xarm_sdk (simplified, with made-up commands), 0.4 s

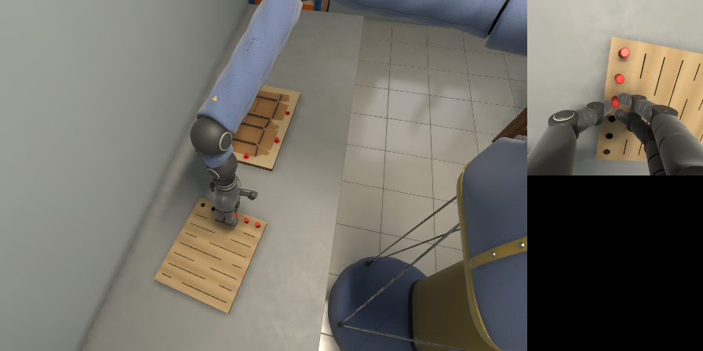R 707 -74 39, 1 7 -100, 8 99 7, 5, tips 0 -16 177, 15 14 179, -15 10 178. Base. Camera 495 257 904, 14 -48 -86, -97 -22 -4
arm.set_servo_cartesian([706.7, -73.5, 38.7, 175.7, 0.3, 175.5])
arm.set_gripper_position(30)
arm.move_thumb(0.0, -16.0, 176.8)
arm.move_index(15.2, 13.8, 179.2)
arm.move_middle(-15.2, 10.0, 178.4)
base.move(0.0, 0.0, 0.0)

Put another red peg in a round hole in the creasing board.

arm.set_servo_cartesian([706.7, -73.6, 38.3, 175.7, 0.3, 175.5])
arm.set_gripper_position(0)
arm.move_thumb(0.0, -1.6, 170.3)
arm.move_index(15.2, 1.3, 173.4)
arm.move_middle(-15.2, 1.1, 173.3)
